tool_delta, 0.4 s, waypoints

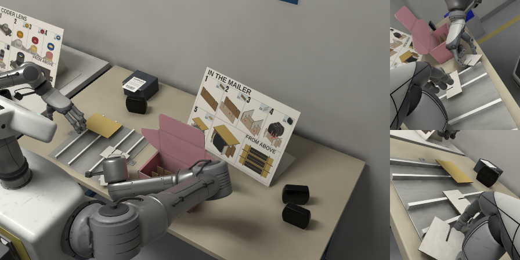R -317 1236 1065, -15 98 10, -3 -11 99, 36, tips 13 14 134, 16 86 135, 7 47 71, -11 44 63. L -507 1121 1226, 0 100 0, -92 0 39, 104, tips 8 18 129, 25 -120 130, 7 -121 131, -11 -121 127. Base. Camera 1257, -1 68 73, 100 1 0

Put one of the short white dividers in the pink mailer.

R510508478501496514485t500508499i501492499m500501497r500501497 L500500500t500501500i500501500m500500500r500500501
